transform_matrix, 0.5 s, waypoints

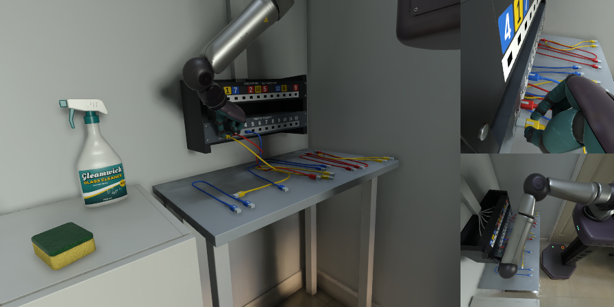R 604 175 937, 51 -9 -85, -16 -99 1, 2, tips 16 35 124, 16 59 126, 6 45 62, -10 43 56, -22 42 51. Base. Camera -43 588 1031, 82 -53 -20, -56 -83 -8
matrix: 0.844 -0.159 0.513 0.604 -0.130 -0.987 -0.091 0.175 0.521 0.010 -0.853 0.937; gripper: 0.002; thumb: 0.016 0.035 0.124; index: 0.016 0.059 0.126; middle: 0.006 0.045 0.062; ring: -0.010 0.043 0.056; little: -0.022 0.042 0.051
base: 0.000 0.000 0.000

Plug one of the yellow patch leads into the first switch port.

matrix: 0.844 -0.159 0.513 0.606 -0.131 -0.987 -0.091 0.176 0.521 0.010 -0.854 0.937; gripper: 0.001; thumb: 0.017 0.046 0.121; index: 0.018 0.047 0.122; middle: 0.006 0.045 0.063; ring: -0.010 0.043 0.055; little: -0.021 0.042 0.052
base: 0.000 0.001 0.000
